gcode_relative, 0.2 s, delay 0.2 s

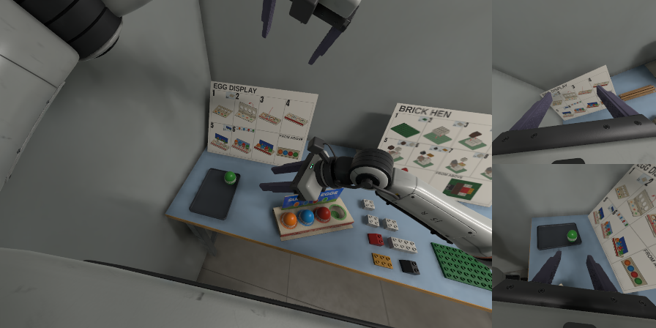R 446 -8 142, 29 66 -69, 92 -40 0, 64. L 602 -5 450, 71 12 -70, -18 -92 -34, 112. Base. Head 10 50. Camera 146 14 560, 63 11 -77, 18 -98 0

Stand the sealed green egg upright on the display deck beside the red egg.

T1 G91 G1 X13.9 Y43.1 Z-10.8
